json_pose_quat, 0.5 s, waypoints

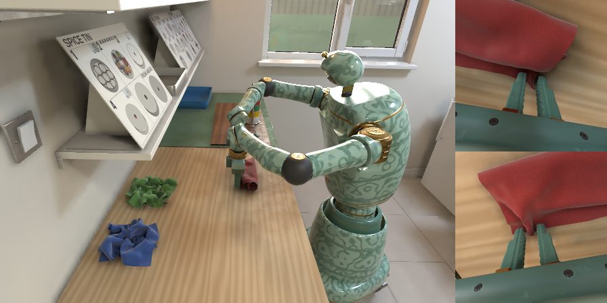R 579 -38 19, 0 0 -100, 0 100 0, 18. L 577 145 22, 0 -1 -100, 0 100 -1, 17. Base. Camera 615 1111 676, 0 -88 -47, -100 -1 2
{"right": {"position": [0.579, -0.038, 0.019], "rotation": [0.001, 0.002, -1.000, -0.002], "gripper": 0.018}, "left": {"position": [0.577, 0.145, 0.022], "rotation": [0.002, 0.001, -1.000, 0.003], "gripper": 0.017}, "base": [0.000, 0.000, 0.000]}

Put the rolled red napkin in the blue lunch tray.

{"right": {"position": [0.583, -0.042, 0.023], "rotation": [-0.002, -0.002, -1.000, -0.002], "gripper": 0.030}, "left": {"position": [0.582, 0.151, 0.026], "rotation": [0.000, 0.001, -1.000, 0.003], "gripper": 0.029}}
